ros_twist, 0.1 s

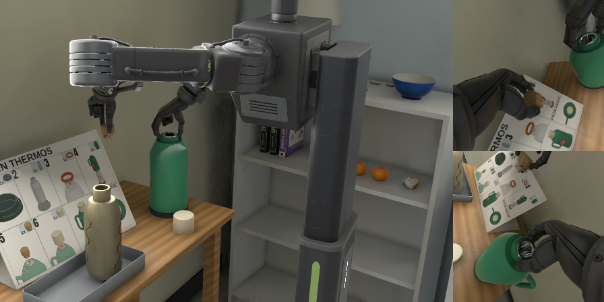R 412 -102 244, -1 0 -100, 88 48 -1, 45, tips 12 11 105, 21 69 105, 5 68 105, -8 36 47, -18 35 43. L 493 96 314, 0 1 -100, -71 71 1, 29, tips 13 -17 105, 20 -59 105, 5 -59 106, -8 -36 47, -18 -35 43. Base. Camera -392 1389 828, 36 -87 -35, -92 -40 4

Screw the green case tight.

right_twist: {linear: {x: 0.002, y: 0.008, z: -0.004}, angular: {x: -0.01, y: -0.01, z: -1.14}}
right_gripper: {position: 0.030}
right_thumb: {thumb_x: 0.015, thumb_y: -0.003, thumb_z: -0.008}
right_index: {index_x: 0.000, index_y: 0.000, index_z: 0.000}
right_middle: {middle_x: 0.000, middle_y: 0.000, middle_z: 0.000}
right_ring: {ring_x: 0.000, ring_y: 0.000, ring_z: 0.000}
right_little: {little_x: 0.000, little_y: 0.000, little_z: 0.000}
left_twist: {linear: {x: -0.001, y: 0.003, z: 0.000}, angular: {x: 0.00, y: 0.00, z: 0.00}}
left_gripper: {position: 0.015}
left_thumb: {thumb_x: 0.000, thumb_y: 0.000, thumb_z: 0.000}
left_index: {index_x: 0.000, index_y: 0.000, index_z: 0.000}
left_middle: {middle_x: 0.000, middle_y: 0.000, middle_z: 0.000}
left_ring: {ring_x: 0.000, ring_y: 0.000, ring_z: 0.000}
left_little: {little_x: 0.000, little_y: 0.000, little_z: 0.000}
cmd_vel: {linear: {x: 0.000, y: 0.000}, angular: {z: 0.00}}
